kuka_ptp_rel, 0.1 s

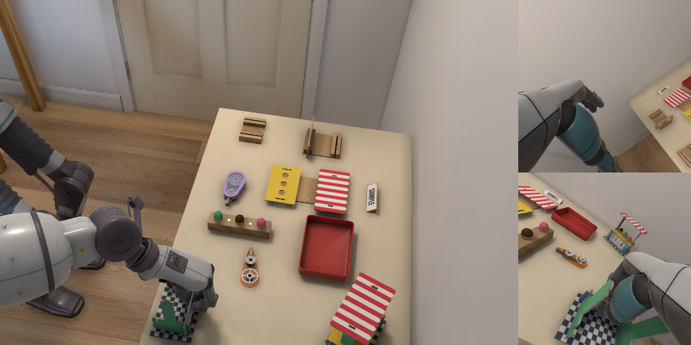R joints 88 74 -77 115 46 -51 51, 687 -371 846, 3 0 -100, 100 7 3, 0, tips 21 48 153, 29 67 155, 6 68 154. L joints 101 53 -32 109 64 -108 37, 706 332 1264, 0 0 -100, -100 0 0, 119, tips 22 14 152, 30 -130 154, 6 -130 154. Torso joints 431. Base. Camera 940 -886 1885, -15 64 -76, 97 25 2

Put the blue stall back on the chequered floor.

R: GRIP(1.3)
R: SET_middle({middle_x 0.0, middle_y 1.1, middle_z 0.1})
